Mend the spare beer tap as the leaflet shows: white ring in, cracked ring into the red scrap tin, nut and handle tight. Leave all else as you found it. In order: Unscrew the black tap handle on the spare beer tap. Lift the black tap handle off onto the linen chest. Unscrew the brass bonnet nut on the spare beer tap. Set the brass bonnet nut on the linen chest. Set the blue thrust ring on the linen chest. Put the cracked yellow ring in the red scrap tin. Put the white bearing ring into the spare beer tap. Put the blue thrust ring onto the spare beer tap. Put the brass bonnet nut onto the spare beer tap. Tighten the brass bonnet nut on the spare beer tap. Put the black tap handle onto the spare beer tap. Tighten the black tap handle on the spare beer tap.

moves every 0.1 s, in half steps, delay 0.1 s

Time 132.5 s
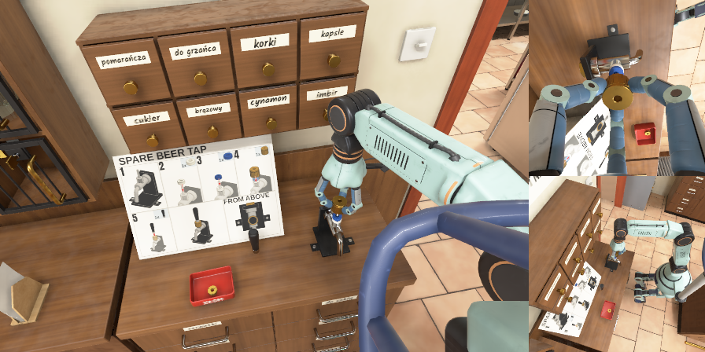C544 R535641367500600500451500413029t500478646i520511646m481511646e574582290

R503522503500496500500
R501528503500490500500
R500528500500482500500
R500522500500468500500
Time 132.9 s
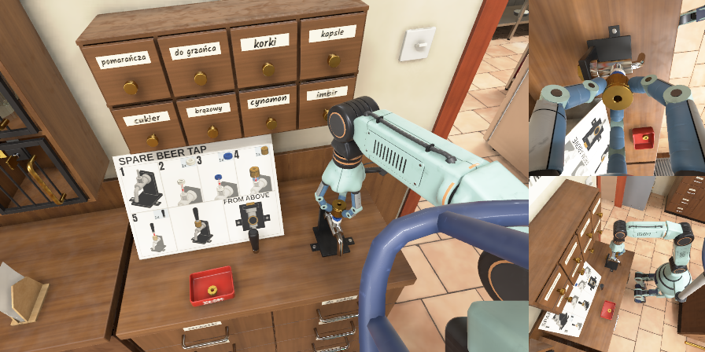C544 R535645367500600500456500410029t500478646i520511646m481511646e574583290

R500516500502456501500
R500514500502450501500i485490492m513490493
R500514500500448500500
R497514501500450500500
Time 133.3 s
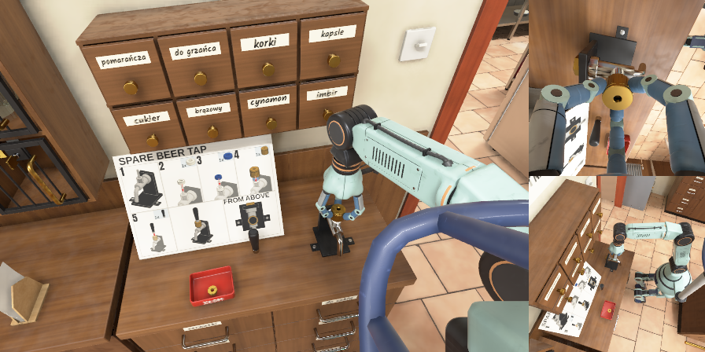C544 R535649367500600500487500401029t500478646i520511646m481511646e574582290

R498514499500454500500
R500514500500458500500
R500512500500464500500
R500506500500480500500
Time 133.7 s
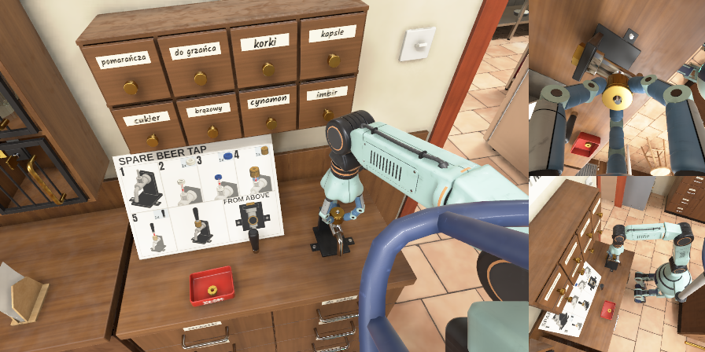C544 R535653367500600500521500402028t500478646i520511646m481511646e573583291

hold
hold
R500500500500522500500t500514494i484489492m515490492
R501500498500550500500t500515493i483488491m516489491
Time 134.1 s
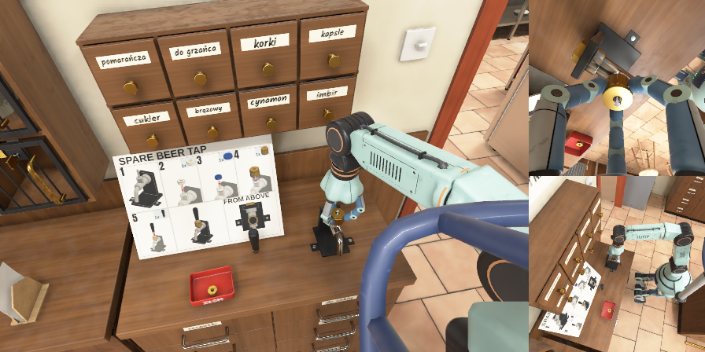C544 R535653367500600500525500403028t500478646i520511646m481510646e573583291

R501500498500578500500i483489491
R500500500500596500500
R500500500500606500500
R500500500500608500500
